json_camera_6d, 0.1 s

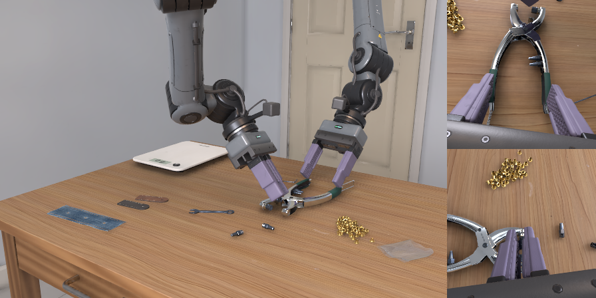R 102 81 903, 49 84 -22, -52 8 -85, 10. L 210 56 1020, -48 84 -25, -69 -19 70, 72. Base. Camera 366, -1 -96 -27
{"right": {"position": [0.102, 0.081, 0.903], "rotation": [0.695, -0.536, -0.480, -0.524, 0.081, -0.848], "gripper": 0.010}, "left": {"position": [0.210, 0.056, 1.020], "rotation": [-0.540, -0.506, -0.672, -0.691, -0.189, 0.697], "gripper": 0.072}, "base": [0.000, 0.000, 0.000]}

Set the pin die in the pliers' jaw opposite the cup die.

{"right": {"position": [0.102, 0.082, 0.903], "rotation": [0.694, -0.536, -0.481, -0.525, 0.082, -0.847], "gripper": 0.000}, "left": {"position": [0.213, 0.060, 1.023], "rotation": [-0.545, -0.493, -0.678, -0.694, -0.188, 0.695], "gripper": 0.072}, "base": [0.000, 0.000, 0.000]}
